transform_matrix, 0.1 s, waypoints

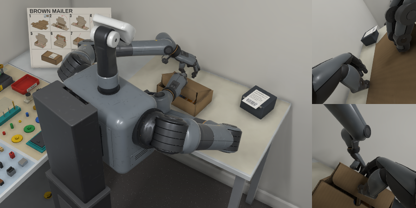R 556 127 917, 66 25 -71, 72 6 69, 26, tips 18 27 122, 26 69 124, 6 69 124, -13 41 61. L 691 170 874, 14 -6 -99, -63 77 -14, 21, tips 17 -28 124, 25 -65 125, 6 -65 125, -13 -40 67. Base. Camera -531 -719 2035, 55 50 -67, 69 -73 2
right matrix: -0.221 0.720 0.658 0.556 0.965 0.063 0.255 0.127 0.142 0.691 -0.709 0.917; gripper: 0.026; thumb: 0.018 0.027 0.122; index: 0.026 0.069 0.124; middle: 0.006 0.069 0.124; ring: -0.013 0.041 0.061
left matrix: -0.764 -0.629 0.143 0.691 -0.641 0.765 -0.062 0.170 -0.071 -0.139 -0.988 0.874; gripper: 0.021; thumb: 0.017 -0.028 0.124; index: 0.025 -0.065 0.125; middle: 0.006 -0.065 0.125; ring: -0.013 -0.040 0.067
base: 0.000 0.000 0.000

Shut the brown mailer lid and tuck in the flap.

right matrix: -0.189 0.839 0.511 0.544 0.967 0.068 0.246 0.128 0.172 0.540 -0.824 0.899; gripper: 0.028; thumb: 0.018 0.025 0.122; index: 0.026 0.070 0.124; middle: 0.006 0.071 0.124
left matrix: -0.760 -0.634 0.145 0.691 -0.646 0.760 -0.064 0.170 -0.070 -0.142 -0.987 0.872; thumb: 0.019 -0.028 0.124; ring: -0.013 -0.040 0.066
base: 0.000 0.000 -0.001
